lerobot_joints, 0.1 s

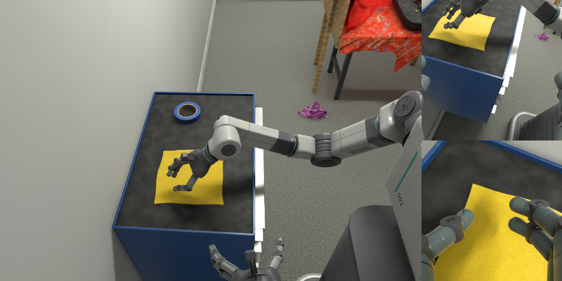R joints 29 18 -7 93 -154 67 -108, 705 -211 1033, 74 18 -65, 38 -91 18, 35, tips 0 -27 146, 12 26 147, -12 25 146. L joints 29 18 -4 133 80 -99 76, 468 96 1227, 18 -85 -50, -97 -23 6, 126, tips 0 75 145, 12 -74 147, -12 -74 147. Torso joints 346. Camera 481 412 1935, 10 -66 -74, -99 -9 -5
{"right_j1.pos": 29.1, "right_j2.pos": 18.0, "right_j3.pos": -7.4, "right_j4.pos": 92.9, "right_j5.pos": -154.1, "right_j6.pos": 67.3, "right_j7.pos": -108.1, "right_grip.pos": 28, "right_thumb_x.pos": 0.0, "right_thumb_y.pos": -26.6, "right_thumb_z.pos": 145.5, "right_index_x.pos": 11.5, "right_index_y.pos": 25.9, "right_index_z.pos": 146.8, "right_middle_x.pos": -11.5, "right_middle_y.pos": 25.0, "right_middle_z.pos": 146.2, "left_j1.pos": 29.3, "left_j2.pos": 18.2, "left_j3.pos": -3.7, "left_j4.pos": 132.6, "left_j5.pos": 80.3, "left_j6.pos": -99.3, "left_j7.pos": 75.5, "left_grip.pos": 100, "left_thumb_x.pos": 0.0, "left_thumb_y.pos": 75.2, "left_thumb_z.pos": 145.4, "left_index_x.pos": 11.5, "left_index_y.pos": -74.0, "left_index_z.pos": 146.6, "left_middle_x.pos": -11.5, "left_middle_y.pos": -74.0, "left_middle_z.pos": 146.6, "t1.pos": 346.0}

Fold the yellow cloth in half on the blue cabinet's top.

{"right_j1.pos": 30.2, "right_j2.pos": 17.2, "right_j3.pos": -8.1, "right_j4.pos": 90.3, "right_j5.pos": -154.5, "right_j6.pos": 65.9, "right_j7.pos": -108.5, "right_grip.pos": 28, "right_thumb_x.pos": 0.0, "right_thumb_y.pos": -26.3, "right_thumb_z.pos": 144.9, "right_index_x.pos": 11.5, "right_index_y.pos": 25.3, "right_index_z.pos": 146.8, "right_middle_x.pos": -11.5, "right_middle_y.pos": 25.2, "right_middle_z.pos": 146.0, "left_j1.pos": 29.3, "left_j2.pos": 18.2, "left_j3.pos": -3.7, "left_j4.pos": 132.5, "left_j5.pos": 80.3, "left_j6.pos": -99.3, "left_j7.pos": 75.4, "left_grip.pos": 100, "left_thumb_x.pos": 0.0, "left_thumb_y.pos": 75.1, "left_thumb_z.pos": 145.4, "left_index_x.pos": 11.5, "left_index_y.pos": -74.0, "left_index_z.pos": 146.6, "left_middle_x.pos": -11.5, "left_middle_y.pos": -74.0, "left_middle_z.pos": 146.6, "t1.pos": 346.0}
